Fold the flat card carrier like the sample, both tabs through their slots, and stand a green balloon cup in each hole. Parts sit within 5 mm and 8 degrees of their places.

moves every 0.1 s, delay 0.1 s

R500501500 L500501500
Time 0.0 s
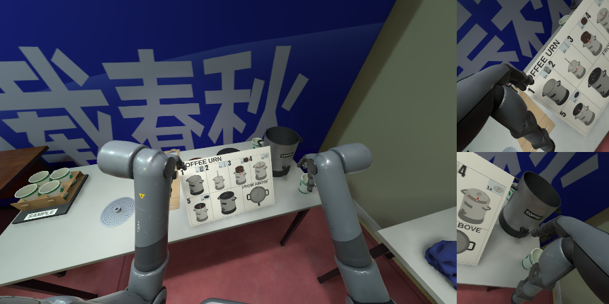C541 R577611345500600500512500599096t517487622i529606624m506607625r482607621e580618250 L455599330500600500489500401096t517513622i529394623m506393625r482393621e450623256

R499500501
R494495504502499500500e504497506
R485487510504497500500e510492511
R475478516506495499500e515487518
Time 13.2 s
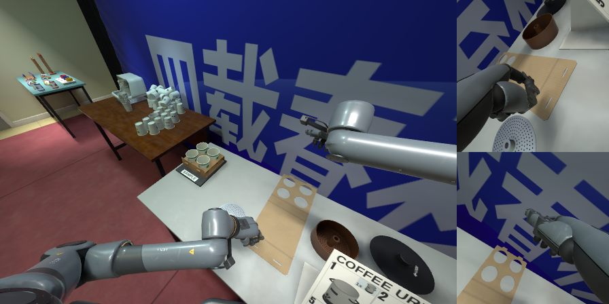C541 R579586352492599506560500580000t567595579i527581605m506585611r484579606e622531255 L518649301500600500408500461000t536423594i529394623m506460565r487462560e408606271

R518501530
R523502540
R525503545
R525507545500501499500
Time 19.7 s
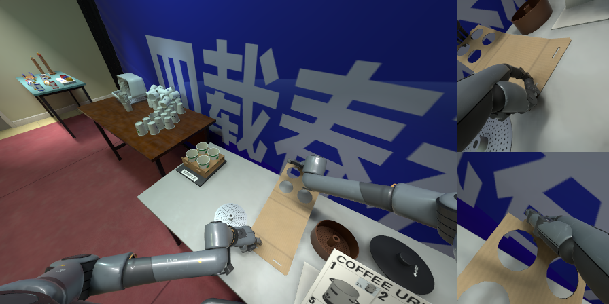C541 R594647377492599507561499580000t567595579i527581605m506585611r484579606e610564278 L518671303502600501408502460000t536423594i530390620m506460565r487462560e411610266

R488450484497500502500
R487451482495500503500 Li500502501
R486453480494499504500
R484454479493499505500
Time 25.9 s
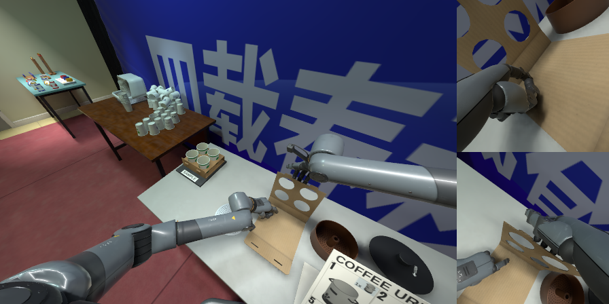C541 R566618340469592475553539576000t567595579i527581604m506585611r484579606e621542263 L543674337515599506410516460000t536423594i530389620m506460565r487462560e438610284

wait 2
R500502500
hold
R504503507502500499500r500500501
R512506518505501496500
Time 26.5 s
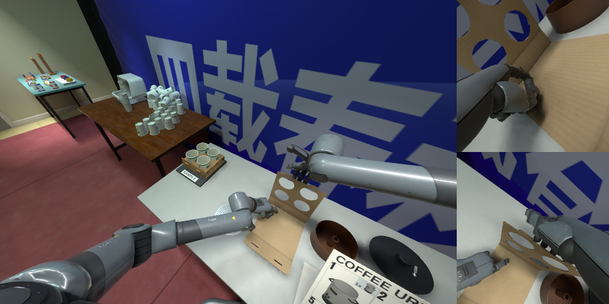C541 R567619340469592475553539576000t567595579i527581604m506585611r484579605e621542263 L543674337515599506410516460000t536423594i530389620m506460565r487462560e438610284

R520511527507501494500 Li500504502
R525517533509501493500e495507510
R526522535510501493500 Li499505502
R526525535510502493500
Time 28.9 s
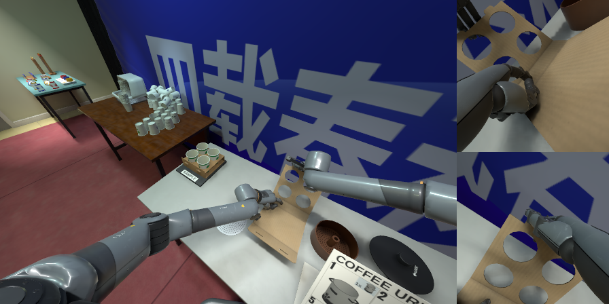C541 R583638363484599496559512580000t567595579i527581605m506585611r484579606e617554271 L552674348518598508410519461000t536423594i530386619m506460565r487462560e449606290

R477487468490499507500 Li499507503
R479492471491499507500 Li499508503
hold
R504503507501500499500r500500499 Lt500499501i499508503
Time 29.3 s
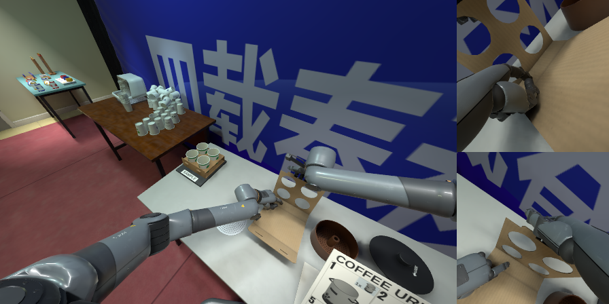C541 R573631348474595483556529578000t567595579i527581605m506585611r484579606e620548266 L552674348518598508410520461000t535423594i530387619m506460565r487462560e449606290

R516508523505500496500 Li499509503
R520513530507501494500e494505511 L498506500
R522515532509501493500 Li499509503
R523516533509501493500 Li499509503
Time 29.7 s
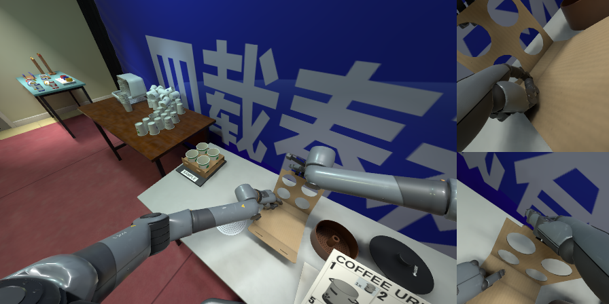C541 R578633355479597489558522579000t567595579i527581605m506585611r484579605e618550269 L552674348518598508410519461000t536422595i530389620m506460565r487462560e449606290

R523507531509501494500 L496498497t499501500e494496504
R521490528508501494500 L494485494i499509503e485496504
R519474523505501494500 L489477484499500502500t500501500
R516463515500501494500 L481479468499500502500i500498499
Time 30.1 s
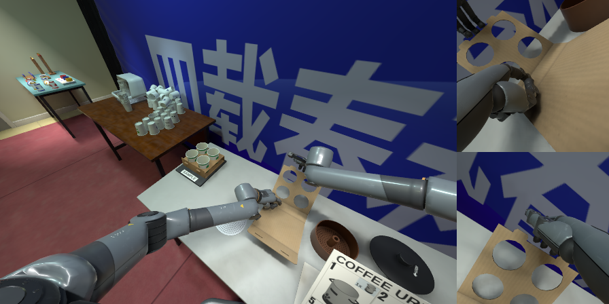C541 R588635369488599501560506580000t567595579i527581605m506585611r484579605e615553272 L550670347516598507410518460000t535423595i529396622m506460565r487462560e445606290

R513460508496500495500 L475487457499500502500i501494498
R512464504494500496500 L474494454499500503500i501493498
R509476502494500498500 L474497453498501503500
R504491501 L474499453498501503500
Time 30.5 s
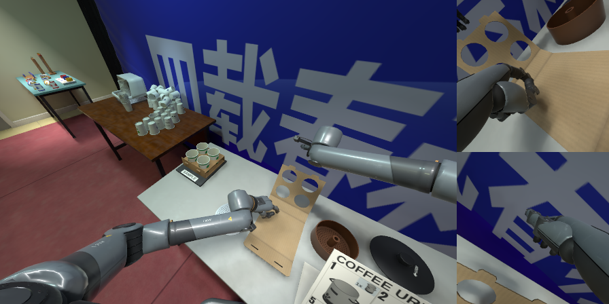C541 R595618374495600497560505579000t567595579i527581605m506585611r484579605e615547274 L541664331513599506410515460000t535423595i529392621m506460565r487462560e431610283

R500499500 L474499453498500503500
L474498452498500503500
L473498452499500503500
L473498453499500503500
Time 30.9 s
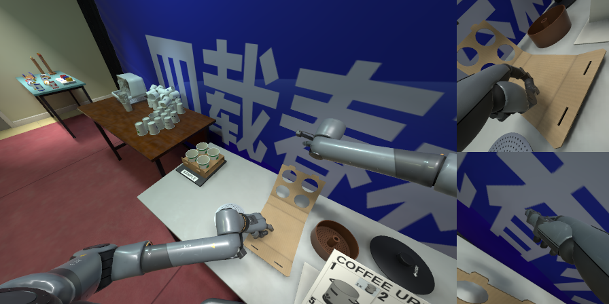C541 R596615373495600494560508579000t567595579i527581605m506585611r484579605e615545274 L529662310509600504409510460000t535423595i530390621m506460565r487462560e417612270

L476499456498500502500
L479499462498500502500
L485499473
L493501488
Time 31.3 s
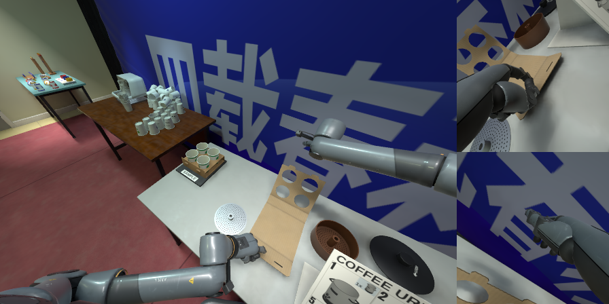C541 R596615373495600494560508579000t567595579i527581605m506585611r484579605e615545274 L518661291506600503409506460000t535423595i530390621m506460565r487462560e406611257

hold
hold
L501501500
Rt502498501i500501502
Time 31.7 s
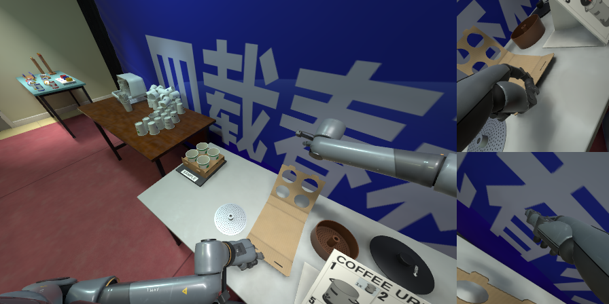C541 R595615373495600494560508579000t567595579i527581605m506585611r484579605e615545274 L516661288505600502409506460000t535423595i530390621m506460565r487462560e405610255

Rt511478514i500506511m500503503r500495499
R500501500t506447533i501516518m500508508r501483494
Rt478419542i502522515m500514511r502467477
Rt443413530i501518507m500518510r502468466
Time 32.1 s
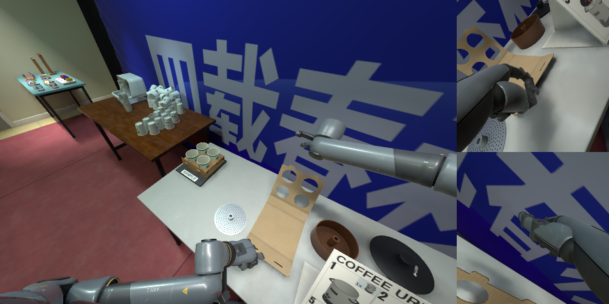C541 R596615373495600494560508579000t577576593i528588616m506589614r485573603e615545274 L516661288505600502409506460000t535423595i530390621m506460565r487462560e405610255

Rt446439513i501508502r501479470
Rt469468499i500502500
Rt487488497r500498494
Rt494495498m500501500r500499498
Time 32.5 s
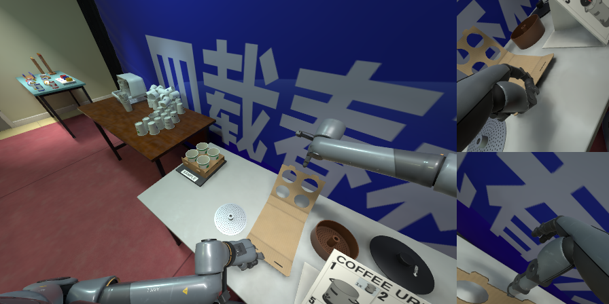C541 R596615373495600494560508579096t523492624i529606623m506606624r487541569e615545274 L516661288505600502409506460000t535423595i530390621m506460565r487462560e405610255

Rt495498499
hold
hold
hold
hold
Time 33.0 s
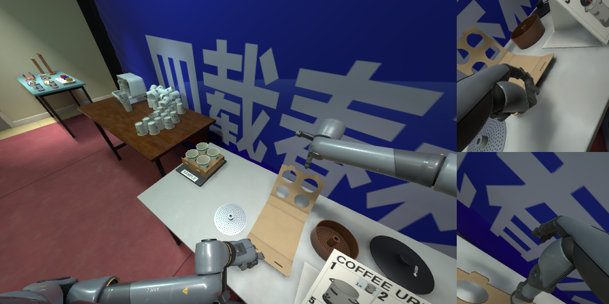C541 R596615373495600494560508579096t517487622i529606623m506607624r487540567e615545274 L516661288505600502409506460000t535423595i530390621m506460565r487462560e405610255

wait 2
R502515508498499501500e494503508 L497514491500499501500
R504531514495498503500e487509517 L496526484500498501500
R501540511493498505500e486516517 L499527492e500504488
R497541502493498505500e490518511 L503521502e504503500
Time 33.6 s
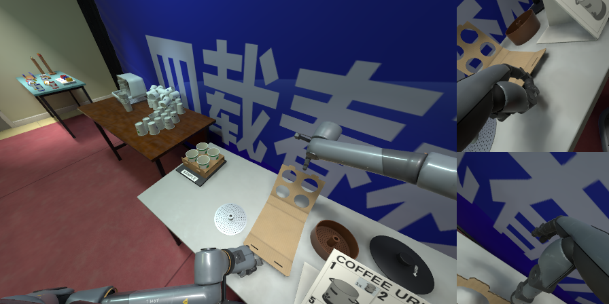C541 R596624377492599489559514580096t517487622i529606623m506607624r487540567e612548278 L515668284504600502409505458000t535423595i530390621m506460565r487462560e405611251

R490527487495499504500e500507500 L503512504
R483510474496500503500
R478502467496500503500 L500502500
R477505466496500503500
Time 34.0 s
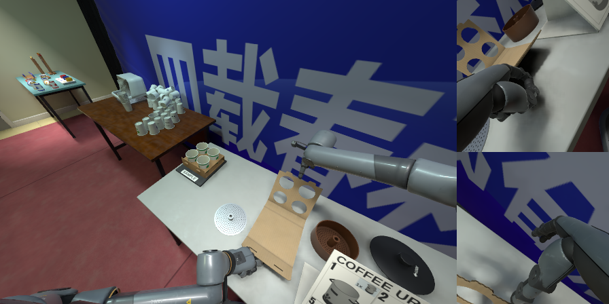C541 R591632370486597480556524579096t517485621i529606623m506607624r487540567e611551279 L516672285505600502409505458000t535423595i530390621m506460565r487462559e406612251

R479522468496500502500t500503501
R480536471496500502500t500507502
R480539468496500502500t502514505
R479536466498500500500t503522510e506506491 Li500501500
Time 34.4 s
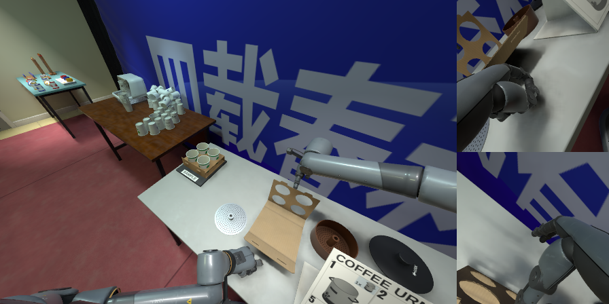C541 R581637358479594472554535577096t514469613i529606623m506607624r487540567e614552277 L517672286505600503409505458000t535423595i530389620m506460565r487462560e407613252

R480536467t505528513 L501502502
R482538469t505533514
R485540473t507538516
R483535477t502514504
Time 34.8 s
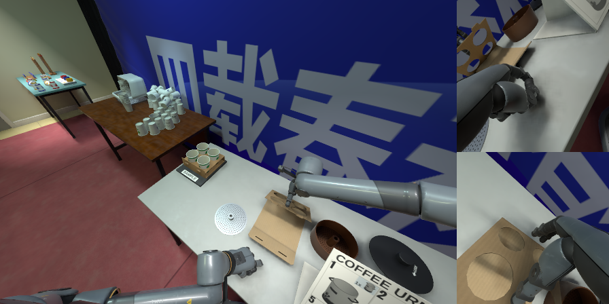C541 R571649343479593469554537576096t517492623i529606623m506607624r487540567e616555273 L516672285505600502409505458000t535423595i530390620m506460565r487462560e407613251

R486531479t501500500
R488530482501500500500t499492498e498513500
R488522482t499490497m500499501 Li500501501
R488509483t498490497m500499501
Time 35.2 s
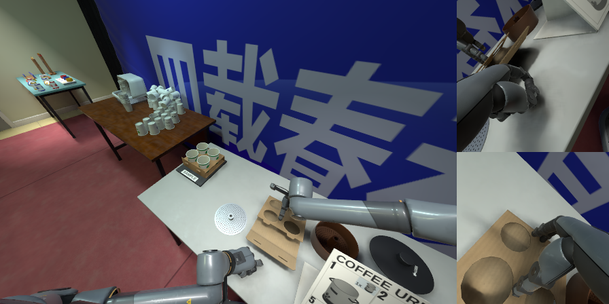C541 R565661335481594472554534577095t518496624i529606623m506608624r487540567e615562273 L516672285505600502409505458000t535423595i530390620m506460565r487462560e407612251

R492502489t498491498
R497502495t499496499m500498501
hold
hold
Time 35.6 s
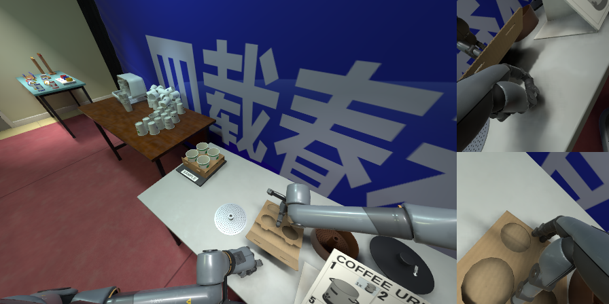C541 R562662331481594472555534577096t517486621i529606623m506608625r487540567e615563272 L516672285505600502409505458000t535423595i530390621m506460565r487462560e406612251

Rm500498500
hold
L499502496500499500500
L497502488500498500500
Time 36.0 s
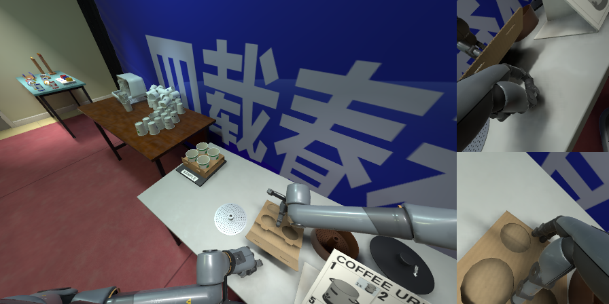C541 R562662330481594472555534577096t517487622i529606623m506607624r487540567e615563271 L516672285505600502409505458000t535423595i530390621m506460565r487462560e406612251

R502498500 L496501481500498500500i500501500
R504491500500498501500 L495501479500498500500
R505484503500497500500m500499501 L496502485
R506480506 L498502493
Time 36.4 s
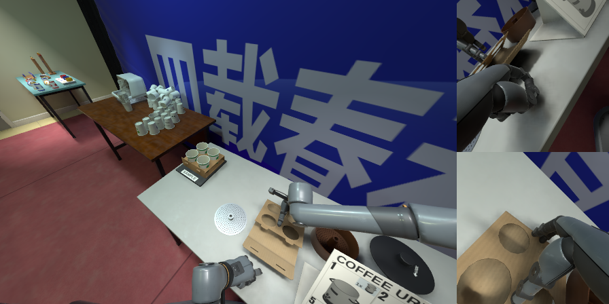C541 R563659330481594472553534578096t517487622i529606623m506606625r487540567e616562270 L514672277505600502411506455000t535423595i529390621m506460565r487462560e405612243

R508478511m500501500
R510476516
R512477519
R513481519e500485502
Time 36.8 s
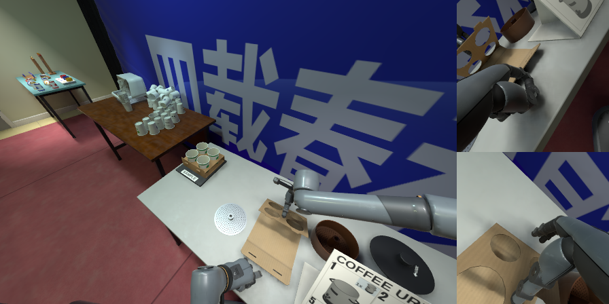C541 R567649336481594471552534578096t517487622i529606623m506607625r487540567e618556269 L514672276505600502411506455000t535423595i530390621m506460565r487462560e404612241

R510487515
hold
R501500502
hold
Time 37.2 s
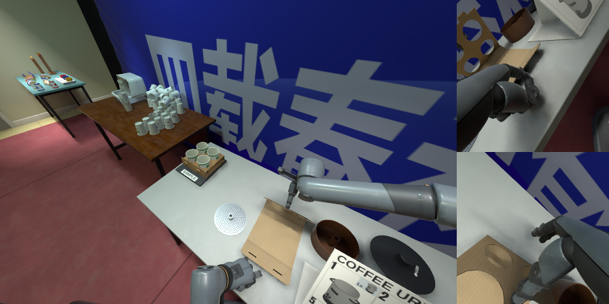C541 R570643341481594471552534578096t517487622i529606623m506607625r487540567e617552270 L514671276505600502411506455000t535423595i530390621m506460565r487462560e404612242

hold
hold
hold
R499501499
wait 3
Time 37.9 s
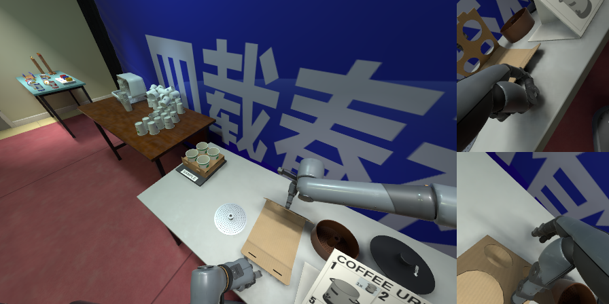C541 R570643340481594471552534578096t517487622i529606623m506607625r487540567e617552270 L514671276505600503411506455000t535423595i530390621m506460565r487462560e404612242

R505505508 L504502506
R511510516499500501500 L507502513
R514513521498500501500 L510502518
R515514524 L511502519
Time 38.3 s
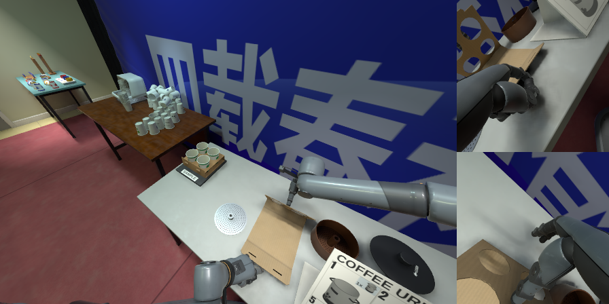C541 R573646345480593470552536578096t517487622i529606623m506607625r487540567e617553272 L516671280505600502411506455000t535423595i529390621m506460565r487462560e406613244

R514513523499500501500 L511502518i500499500
R512511518 L510502515
R507507510500500500500 L506502509
hold
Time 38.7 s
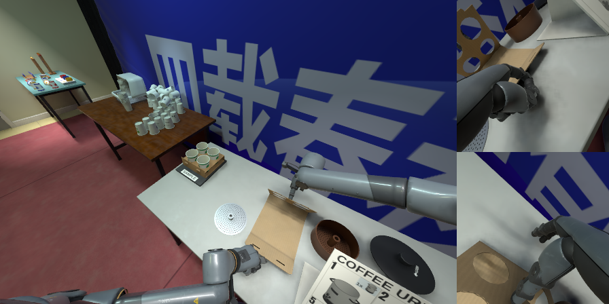C541 R579651354479593469551538577096t517487622i529606623m506607625r487540567e613557276 L520671287505600502411506455000t535423595i530389621m506460565r487462560e410615250

L500501500500499501500
Li500501500
L500502500i500501500
hold
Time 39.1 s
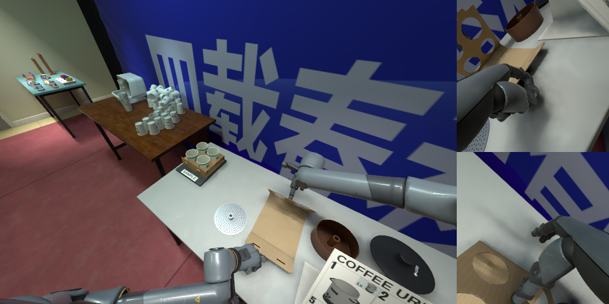C541 R579651354479593469551538577096t517487622i529606623m506607625r487540567e612558277 L521671287505600502411505455000t535423595i530390620m506460565r487462560e411615251

hold
hold
R493505491501500498500
R487510482501500496500e502500497
R485515478502500495500e501502498 Li500501501
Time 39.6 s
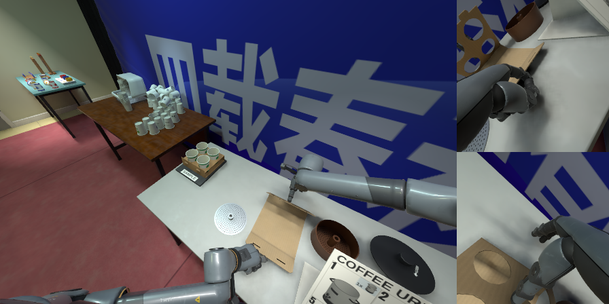C541 R577652351481593469552536577096t517487622i529606623m506607625r487540567e613558276 L521672287505600502411505455000t535423595i530389620m506460565r487462560e411615250

R485517479503500495500e501504498
R486519481502500496500
R488518484502500496500
R489512486503500496500
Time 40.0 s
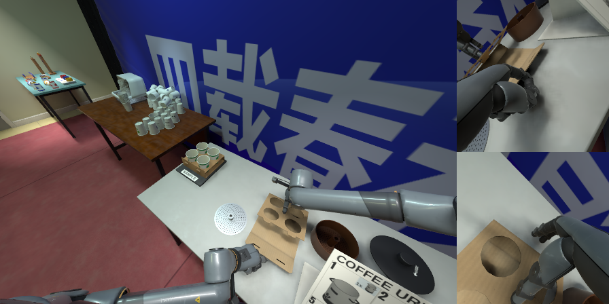C541 R571659343488595473555529578096t517487622i529606623m506607625r487540567e613561275 L521672287505600503411506455000t535423595i530390621m506460565r487462560e411615250

R489504488504499497500
R491500488503499498500
R492499487502500498500 Li500500499
R491498487
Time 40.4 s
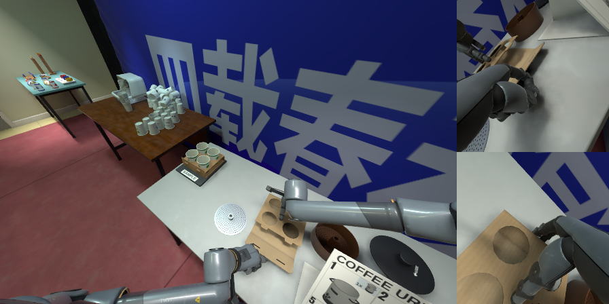C541 R567661337493597477555523580096t517487622i529607623m506607625r487540567e613563274 L521672287505600503411506455000t535423595i530390621m506460565r487462560e411615250

R491499488501500500500 Li500501500
R495500493i500498501
R499501497i500497501
hold
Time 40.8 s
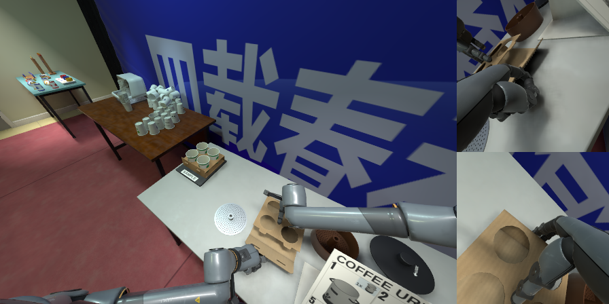C541 R565660334494598479556521580096t517487622i529608623m506607625r487540567e614563273 L521672287505600503411506455000t535423595i530389620m506460565r487462560e411615250

Ri500496501
L501501500499500501500
Ri500496501 L502496501497498505500i500502501
Ri500496502 L505491503496497508500
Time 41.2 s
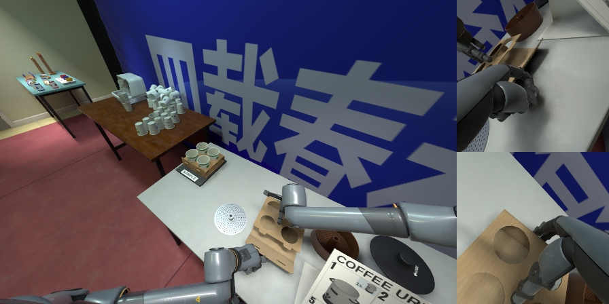C541 R565660333494597479556521580096t517487622i529606623m506607625r487540567e614563273 L521671287504600502411504455000t535423595i530390620m506460565r487462560e411615251

Ri500497501 L508486507496498509500
L509482510496498508500
L510481512496498507500i500498499e520501525
Ri500497501 L510483514496499507500
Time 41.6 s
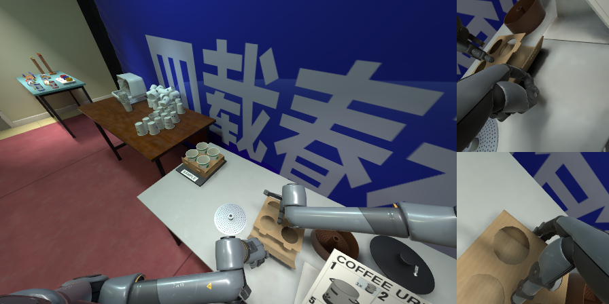C541 R565660333494597479556521580096t517487622i529606623m506607625r487540567e614563273 L523665290492600495413490452000t535423595i529393622m506460565r487462560e418617257

Ri500496502 L510486515i500497499
L510489515i500497499
Ri500497501 L507493510500499501500i500497499
Ri500496501 Li500498499
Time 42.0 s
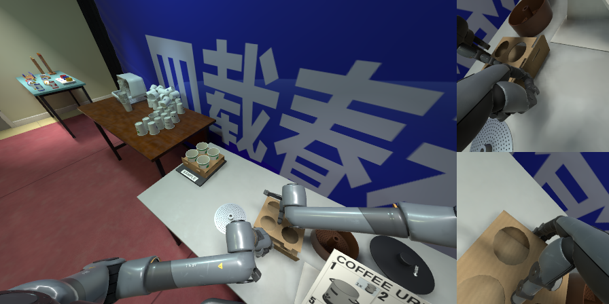C541 R565660334494598479556521580096t517487622i529606624m506607625r487540567e614563273 L527659296487599492414485452000t535423595i529391621m506460565r487462560e425617266

hold
hold
Ri500496501
Ri499495501 L501502500i500497499
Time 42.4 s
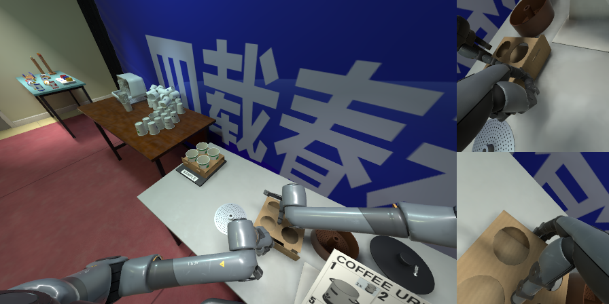C541 R565660333494597479556521580096t517487622i529605624m506607625r487540567e614563273 L527659296486599492414484451000t535423595i529391621m506460565r487462560e426617267

Ri499494502 L501504501
Ri499492502 L501507502
R499502500i499492502 L502508503i500498499
R499503499 L502507503
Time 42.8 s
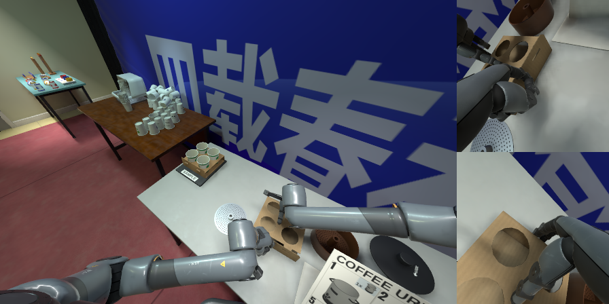C541 R565660334494597479556521580096t517487622i529601625m506607625r487540567e614563273 L528661296486599492414484451000t535423595i530390621m506460565r487462560e426617267

R500503499i499494502 L501505503
hold
hold
R500503499499500500500i500496501
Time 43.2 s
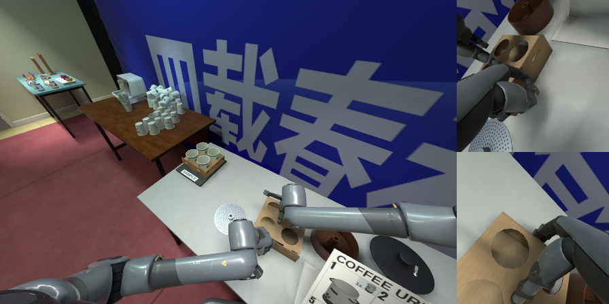C541 R565660334494598479556521580096t517487622i528600626m506607625r487540567e614564273 L528662297486599492414484452000t535423595i529391621m506460565r487462560e427617267

Li500496498
Ri500497500
R499504499i500498500 Li501495498
R499505499i500499500
L501501502
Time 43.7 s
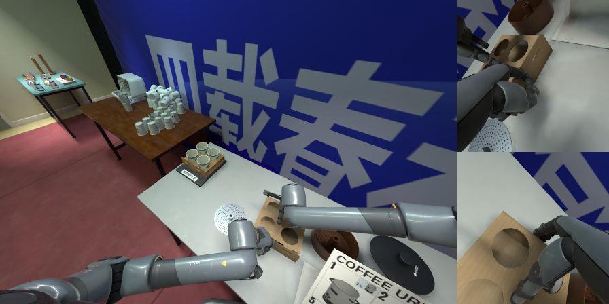C541 R565660334494598479556521580096t517487622i528600625m506607625r487540567e614564273 L528662297486599492414484452000t535423595i529391621m506460565r487462560e427617267

R500505499i500498501 L501501503
Ri500496501 L501501503
R500505499 L502501504i501495498
R499506498 L502501504i501494497
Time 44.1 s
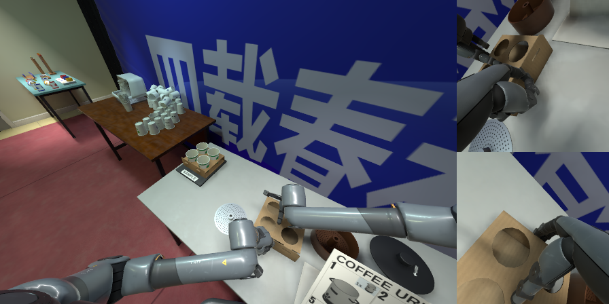C541 R565661334494598479556521580096t517487622i529601625m506607625r487540567e614564273 L528662297486599492414484452000t535423595i529392621m506460565r487462560e427617267

R499506498i499494502 L502501504
Ri499492502 L502502505i501492497
R499506498i499493502 L501502505500499500500
Li501490496
